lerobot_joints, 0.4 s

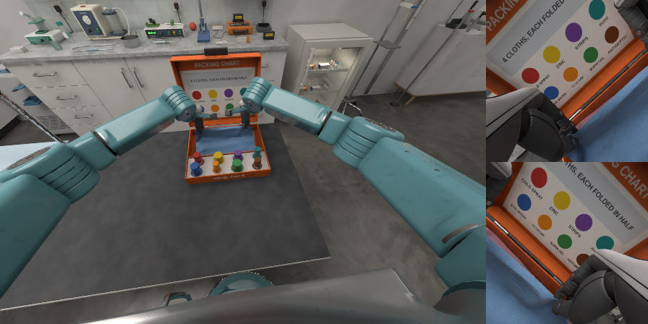R joints 79 16 -71 67 36 -67 53, 681 -93 97, 6 0 -100, 100 0 6, 0, tips 15 32 124, 21 46 124, 3 44 124. L joints 79 16 -74 68 36 -66 55, 678 89 91, 6 0 -100, -100 0 -6, 0, tips 14 -37 123, 21 -47 125, 3 -46 125. Torso joints 274. Base. Head -8 52. Camera 156 -11 522, 61 -8 -79, -14 -99 0
{"right_j1.pos": 78.5, "right_j2.pos": 15.7, "right_j3.pos": -71.3, "right_j4.pos": 67.4, "right_j5.pos": 35.8, "right_j6.pos": -67.2, "right_j7.pos": 52.9, "right_grip.pos": 0, "right_thumb_x.pos": 15.4, "right_thumb_y.pos": 32.3, "right_thumb_z.pos": 124.0, "right_index_x.pos": 21.2, "right_index_y.pos": 45.9, "right_index_z.pos": 124.2, "right_middle_x.pos": 3.2, "right_middle_y.pos": 43.7, "right_middle_z.pos": 124.1, "left_j1.pos": 79.1, "left_j2.pos": 15.9, "left_j3.pos": -74.1, "left_j4.pos": 67.9, "left_j5.pos": 36.2, "left_j6.pos": -66.3, "left_j7.pos": 55.3, "left_grip.pos": 0, "left_thumb_x.pos": 13.9, "left_thumb_y.pos": -36.7, "left_thumb_z.pos": 123.4, "left_index_x.pos": 21.1, "left_index_y.pos": -46.9, "left_index_z.pos": 124.5, "left_middle_x.pos": 3.4, "left_middle_y.pos": -45.8, "left_middle_z.pos": 124.6, "t1.pos": 274.2, "forward.pos": 0.0, "left.pos": 0.0, "turn_left.pos": 0.0, "pan.pos": -7.9, "tilt.pos": 52.0}

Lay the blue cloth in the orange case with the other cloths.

{"right_j1.pos": 77.6, "right_j2.pos": 13.0, "right_j3.pos": -71.7, "right_j4.pos": 60.1, "right_j5.pos": 33.1, "right_j6.pos": -60.8, "right_j7.pos": 52.1, "right_grip.pos": 0, "right_thumb_x.pos": 18.4, "right_thumb_y.pos": 63.6, "right_thumb_z.pos": 110.7, "right_index_x.pos": 18.0, "right_index_y.pos": 27.1, "right_index_z.pos": 114.2, "right_middle_x.pos": 5.5, "right_middle_y.pos": 36.3, "right_middle_z.pos": 119.8, "left_j1.pos": 78.8, "left_j2.pos": 13.2, "left_j3.pos": -76.2, "left_j4.pos": 60.6, "left_j5.pos": 34.2, "left_j6.pos": -59.5, "left_j7.pos": 55.5, "left_grip.pos": 0, "left_thumb_x.pos": 18.9, "left_thumb_y.pos": -65.2, "left_thumb_z.pos": 110.3, "left_index_x.pos": 18.3, "left_index_y.pos": -27.2, "left_index_z.pos": 113.4, "left_middle_x.pos": 5.4, "left_middle_y.pos": -35.9, "left_middle_z.pos": 118.7, "t1.pos": 273.5, "forward.pos": 0.0, "left.pos": 0.0, "turn_left.pos": 0.0, "pan.pos": -8.0, "tilt.pos": 52.0}
